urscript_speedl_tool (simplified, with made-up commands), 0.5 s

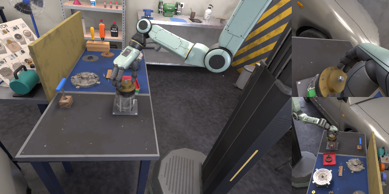R -58 419 652, 0 100 -2, -70 -1 -72, 71, tips 20 11 149, 31 101 150, 8 101 150, -13 51 73. Base. Camera 582, 6 61 79, 100 -9 0

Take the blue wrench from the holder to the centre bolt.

speedl(in_tool([0.000, 0.001, -0.074, 0.00, 0.00, 0.15]), a=5)
rq_move(99)
set_thumb([0.000, 0.000, 0.000])
set_index([0.000, 0.000, 0.000])
set_middle([0.000, -0.002, 0.000])
set_ring([0.000, -0.005, 0.010])
set_base([0.000, 0.000, 0.000])
